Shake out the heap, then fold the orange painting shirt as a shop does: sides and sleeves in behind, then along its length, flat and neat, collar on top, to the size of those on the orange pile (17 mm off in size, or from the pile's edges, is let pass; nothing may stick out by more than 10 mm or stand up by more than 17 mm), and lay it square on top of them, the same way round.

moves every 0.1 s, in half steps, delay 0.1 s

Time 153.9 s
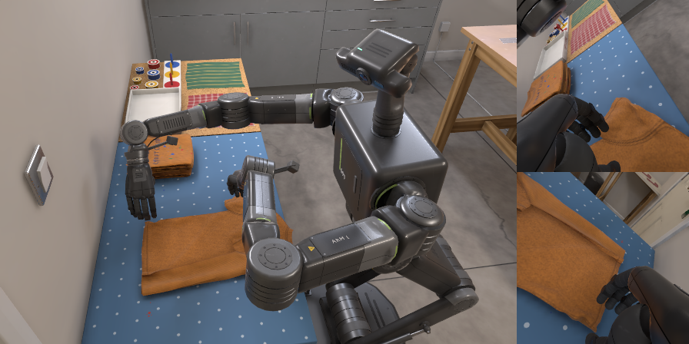C541 R426711450500600500522500402040t515520624i521574625m504575625r488575622l473576610e486664508 L497703453500600499534500406040t515480624i521426625m504426625r487425621l472423609e509646352

R500502496 L495506546502488501500
R500502496 L494508548500488500500
R502502496500498500500 L494510548500490500500
R502504495 L495514546501490503500
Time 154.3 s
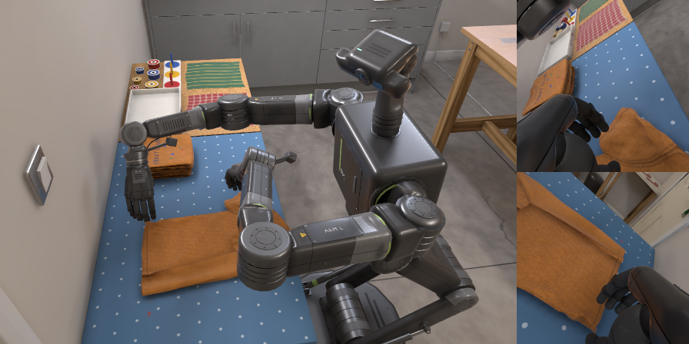C541 R426712450500600500522500402040t515520624i521574625m504575625r488575622l473576610e485664507 L495705463500600500542500409040t515480624i521426625m504426625r487425621l472423609e505647362

R502506495 L496518544501492503500
R502506495 L496520542500492500500
R502508495499500502500 L495520540
R502508495 L497522536
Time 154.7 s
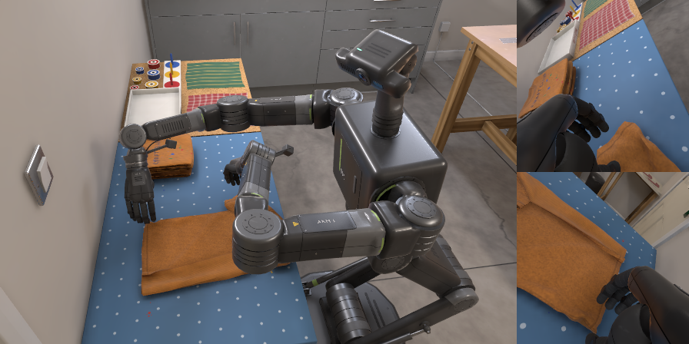C541 R426714449500600500522500403040t515520624i521574625m504575625r488575622l473576610e485665506 L494708473500600500548500412040t515480624i521426625m504426625r487425621l472423609e503650373

R502510495 L498526534
R503514493 L497530531
R505518494 L498534525502498501500e500550524
R505520494 L499534517e502564514
